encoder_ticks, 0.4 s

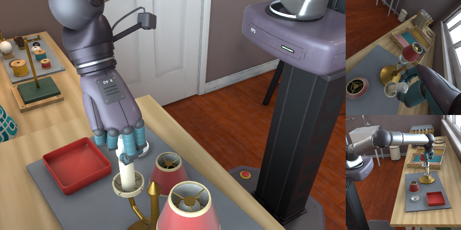R joints 26 69 68 76 141 -60 119, 590 155 222, 1 -17 -99, -5 98 -17, 22, tips 16 28 124, 24 65 125, 5 65 125, -10 41 57, -22 41 52. Torso joints 777. Base. Camera 732 566 608, -40 -69 -60, -87 50 0
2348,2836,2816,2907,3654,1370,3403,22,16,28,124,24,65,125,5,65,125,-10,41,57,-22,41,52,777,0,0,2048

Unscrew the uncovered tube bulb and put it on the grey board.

2305,2885,2854,2818,3642,1208,3160,7,19,60,111,21,45,118,5,49,118,-11,43,55,-22,42,51,778,0,0,2048
